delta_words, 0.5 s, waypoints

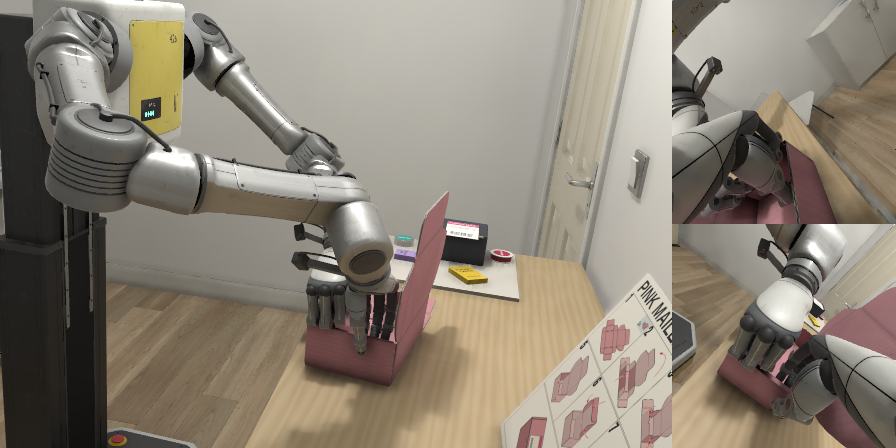R 89 490 986, 6 100 3, 31 -5 95, 24, tips 15 31 134, 24 70 135, 7 71 135, -11 71 131. L 27 510 1021, 10 97 -21, 25 18 95, 2, tips 14 -21 134, 19 -39 78, 3 -39 78, -11 -35 72. Base. Camera 559, 3 30 95, 100 -9 0

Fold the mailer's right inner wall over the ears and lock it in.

R right 2 down 27 away 3 tipnear 3 cw 2 tipleft 1 open 1t500500500i501500500m500500500r500500500 L right 1 up 1 away 2 tipaway 1 close 2t500500500i505503501m505502501r500500500 B500500500
